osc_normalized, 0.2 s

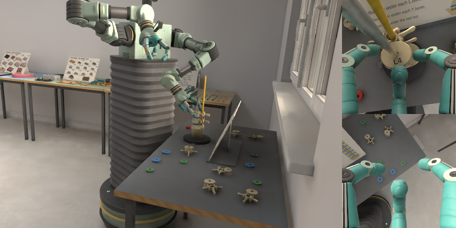R 526 -326 436, 58 -14 -80, -48 -85 -20, 50, tips 0 -34 139, 39 22 147, 18 -10 95. L 449 20 141, 59 33 -74, 66 -72 20, 51, tips 0 34 139, 39 -23 147, 18 11 95. Base. Camera 1461 -1083 523, -71 66 -25, 67 74 5

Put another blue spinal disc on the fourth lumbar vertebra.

[0.004, -0.002, -0.061, 0.002, 0.001, -0.014, 0.30, 0.000, 0.000, 0.000, 0.000, 0.000, 0.000, 0.000, 0.000, 0.000, -0.061, -0.015, 0.010, 0.000, 0.000, 0.000, 0.29, 0.000, 0.000, 0.000, 0.000, 0.000, 0.000, 0.000, 0.000, 0.000, 0.000, 0.000, 0.000]
